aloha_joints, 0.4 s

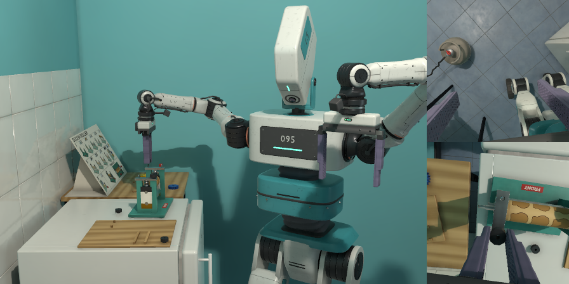R joints 76 135 -68 97 -78 100 -154, 83 -657 186, 1 0 -100, 87 49 1, 25. L joints -12 137 35 110 -41 88 -141, 353 263 298, 0 0 -100, 0 -100 0, 128. Torso joints 353. Base. Camera 1494 613 607, -82 -55 -18, -55 83 -1
[-0.201, 2.390, 0.620, 1.928, -0.723, 1.530, -2.453, 1.00, 1.327, 2.360, -1.184, 1.698, -1.363, 1.749, -2.692, 0.19, 0.353, 0.000, 0.000, 0.000]

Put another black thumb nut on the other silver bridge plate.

[-0.202, 2.390, 0.620, 1.928, -0.723, 1.530, -2.452, 1.00, 1.333, 2.364, -1.216, 1.718, -1.379, 1.723, -2.685, 0.00, 0.353, 0.000, 0.000, 0.000]
